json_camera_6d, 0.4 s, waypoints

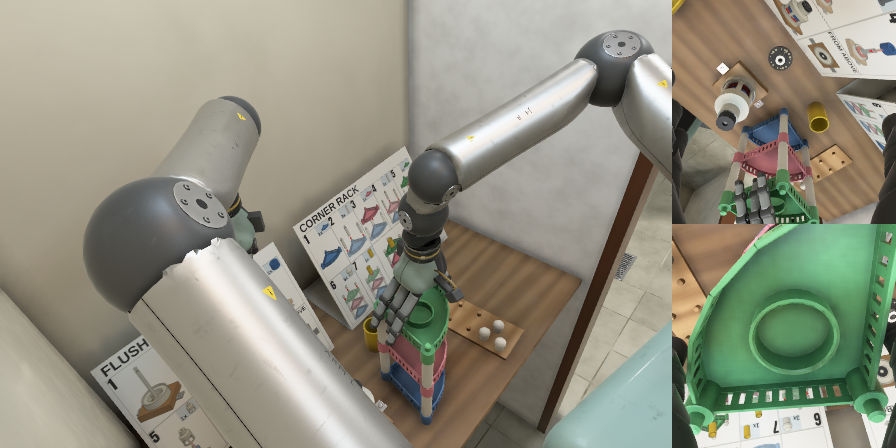R 157 155 834, 10 75 65, -82 43 -37, 126, tips 0 -75 145, 23 90 139, 0 71 147, -23 90 139. L -151 90 759, 12 76 64, -3 -64 77, 126, tips 0 76 145, 23 -74 147, 0 -74 147, -23 -74 147. Base. Camera 916, -12 -76 -64
{"right": {"position": [0.157, 0.155, 0.834], "rotation": [0.562, 0.497, -0.661, -0.821, 0.434, -0.371], "gripper": 0.126, "thumb": [0.000, -0.075, 0.145], "index": [0.023, 0.090, 0.139], "middle": [0.000, 0.071, 0.147], "ring": [-0.023, 0.090, 0.139]}, "left": {"position": [-0.151, 0.090, 0.759], "rotation": [-0.992, 0.114, 0.056, -0.030, -0.638, 0.769], "gripper": 0.126, "thumb": [0.000, 0.076, 0.145], "index": [0.023, -0.074, 0.147], "middle": [0.000, -0.074, 0.147], "ring": [-0.023, -0.074, 0.147]}, "base": [0.000, 0.000, 0.000]}

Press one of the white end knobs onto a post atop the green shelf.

{"right": {"position": [0.156, 0.126, 0.811], "rotation": [0.562, 0.497, -0.661, -0.821, 0.434, -0.372], "gripper": 0.126, "thumb": [0.000, -0.076, 0.145], "index": [0.023, 0.102, 0.130], "middle": [0.000, 0.073, 0.147], "ring": [-0.023, 0.102, 0.130]}, "left": {"position": [-0.151, 0.090, 0.759], "rotation": [-0.992, 0.114, 0.054, -0.032, -0.639, 0.769], "gripper": 0.126, "thumb": [0.000, 0.076, 0.145], "index": [0.023, -0.074, 0.147], "middle": [0.000, -0.074, 0.147], "ring": [-0.023, -0.074, 0.147]}, "base": [0.000, 0.000, 0.000]}
